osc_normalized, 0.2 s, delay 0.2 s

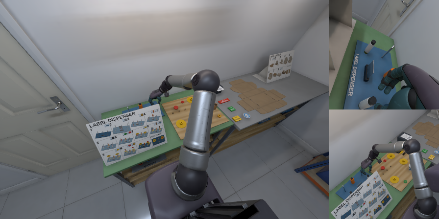R 618 -41 134, 0 1 -100, 38 92 1, 25, tips 15 27 124, 24 67 125, 6 67 125, -10 40 63, -22 40 57. Base. Camera 16 123 763, 62 -25 -75, -37 -93 0

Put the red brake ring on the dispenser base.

[-0.001, -0.006, -0.001, 0.000, 0.000, 0.000, 0.47, 0.000, 0.000, 0.000, -0.003, 0.010, 0.003, 0.000, 0.000, 0.000, 0.000, 0.000, 0.000, 0.005, -0.006, 0.006, 0.000, 0.000, 0.000]
